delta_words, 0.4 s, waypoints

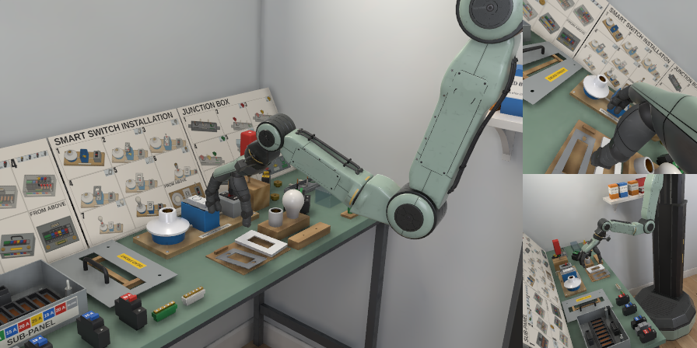R -65 603 1327, -1 100 1, -72 -1 69, 92, tips 20 0 149, 31 111 150, 8 112 150, -13 48 79. Base. Camera 1518, 1 35 94, 100 -2 0

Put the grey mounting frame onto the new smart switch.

R right 19 down 26 near 24 tipaway 1 cw 28 tipleft 3 close 15t500507500i500492500m500492500r500500500 B500500500
